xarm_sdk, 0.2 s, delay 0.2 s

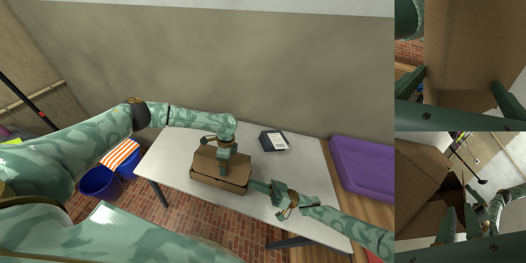R 392 -111 139, 5 100 5, -84 2 54, 15. L 440 15 157, -8 -17 -98, 100 0 -8, 110. Base. Camera 101 26 701, 64 23 -74, 33 -94 0
right.set_servo_cartesian([392.1, -111.4, 138.5, 84.5, 57.0, 172.4])
right.set_gripper_position(115)
left.set_servo_cartesian([440.4, 14.6, 156.8, -175.1, 9.7, 90.9])
left.set_gripper_position(850)
base.move(0.0, 0.0, 0.0)

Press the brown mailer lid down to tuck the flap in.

right.set_servo_cartesian([399.6, -111.0, 109.1, 93.3, 48.6, 182.2])
right.set_gripper_position(0)
left.set_servo_cartesian([441.1, 14.8, 156.1, -175.3, 9.7, 90.9])
base.move(-0.1, 0.0, 0.0)
